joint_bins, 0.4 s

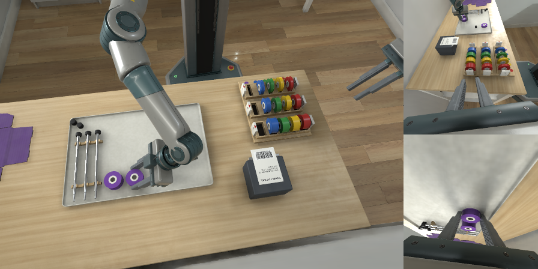R joints 90 20 -120 50 -105 91 -54, 775 -420 21, -4 -67 -74, 100 -5 0, 55. L joints 92 57 -91 79 -51 71 -67, 682 314 166, 9 -66 -74, -99 -12 0, 28. Torso joints 657. Base. Camera 1021 -265 786, -42 10 -90, 20 98 2

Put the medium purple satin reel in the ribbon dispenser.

137 132 130 138 130 134 129 89 128 128 128 128 128 128 128 56 128 128 128 128
